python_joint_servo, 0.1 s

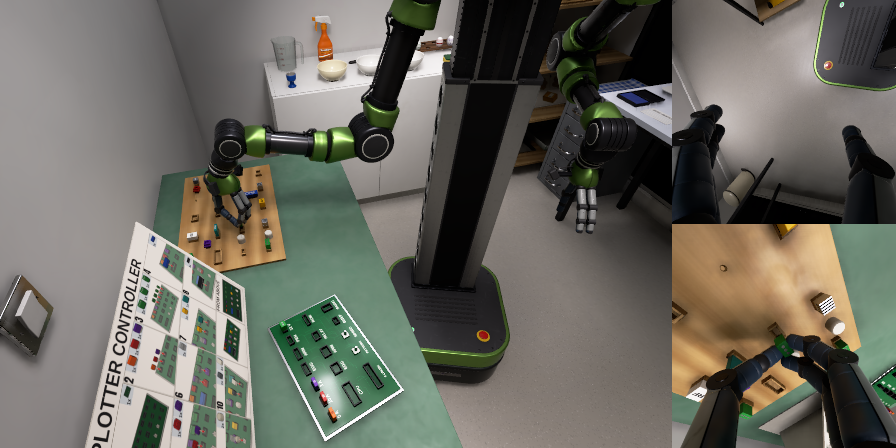R joints 70 9 95 -6 -77 -149, 261 -660 903, 19 20 -96, 12 97 22, 0, tips 0 -10 144, 12 11 147, -12 3 144. L joints 0 -52 138 0 -105 -1, 163 220 893, 37 0 -93, -93 0 -37, 126, tips 0 75 145, 12 -74 147, -12 -74 147. Torso joints 705. Base. Camera 970 -267 1594, -71 -12 -69, -13 99 -4
right.servo_j([1.228, 0.164, 1.666, -0.098, -1.343, -2.598])
right.gripper.move(0.000)
right.move_thumb(0.000, -0.010, 0.144)
right.move_index(0.012, 0.011, 0.147)
right.move_middle(-0.012, 0.003, 0.144)
left.servo_j([0.007, -0.908, 2.416, -0.003, -1.831, -0.009])
left.gripper.move(0.126)
left.move_thumb(0.000, 0.075, 0.145)
left.move_index(0.012, -0.074, 0.147)
left.move_middle(-0.012, -0.074, 0.147)
torso.move(0.705)
base.move(0.000, 0.000, 0.000)

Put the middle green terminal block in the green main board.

right.servo_j([1.147, 0.170, 1.764, -0.111, -1.456, -2.574])
right.move_thumb(0.000, 0.005, 0.137)
right.move_index(0.012, -0.006, 0.140)
right.move_middle(-0.012, -0.004, 0.141)
